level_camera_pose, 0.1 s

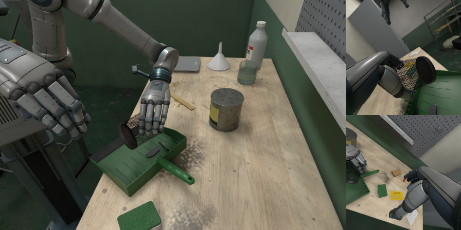R -201 218 276, 0 100 0, 96 0 -28, 93, tips 15 -10 122, 21 103 119, 4 105 123, -13 105 119, -28 101 98. L -89 410 458, -15 89 -43, 5 45 89, 74, tips 16 -2 123, 21 -91 122, 4 -90 123, -12 -84 119, -28 -85 106. Camera 1461, -3 63 78, 100 4 0
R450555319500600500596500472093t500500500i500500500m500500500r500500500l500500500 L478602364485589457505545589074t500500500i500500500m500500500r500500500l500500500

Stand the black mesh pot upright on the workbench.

L487600361500591459511541591058t502475498i499521500m500501500r500502500
